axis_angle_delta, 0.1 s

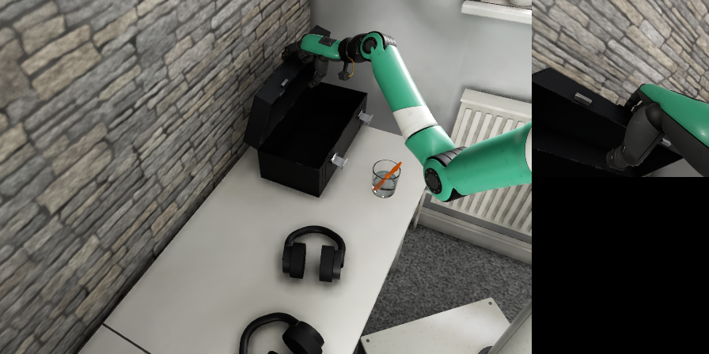R 276 -756 309, 31 -43 -85, 51 -68 53, 60, tips 21 5 153, 22 116 154, 9 55 93. Camera 590 283 1035, -11 -67 -74, -96 25 -9

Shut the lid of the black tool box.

position: -3.5 3.3 -1.3; rotation: 0.85 0.52 -0.02 1.6; gripper: 5.6; thumb: 0.0 0.0 0.0; index: -0.1 -0.9 0.1; middle: 0.0 0.0 0.0
